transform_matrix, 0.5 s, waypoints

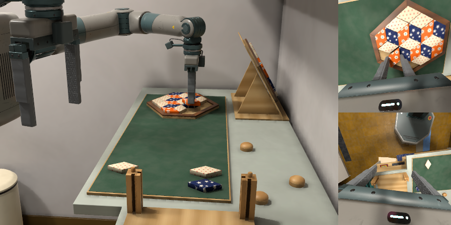R 475 -216 263, 0 0 -100, 0 100 0, 128. L 489 562 63, 0 0 -100, -26 97 0, 40. Base. Camera 940 -812 500, -35 88 -32, 93 37 0
right matrix: -1.000 0.000 -0.003 0.475 0.000 1.000 0.000 -0.216 0.003 0.000 -1.000 0.263; gripper: 0.128
left matrix: -0.967 -0.256 -0.001 0.489 -0.256 0.967 0.001 0.562 0.001 0.001 -1.000 0.063; gripper: 0.040
base: 0.000 0.000 0.000

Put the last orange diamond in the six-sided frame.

right matrix: -1.000 0.000 -0.003 0.474 0.000 1.000 0.000 -0.216 0.003 0.000 -1.000 0.263
left matrix: -0.967 -0.256 -0.002 0.491 -0.256 0.967 0.000 0.561 0.001 0.001 -1.000 0.051; gripper: 0.000
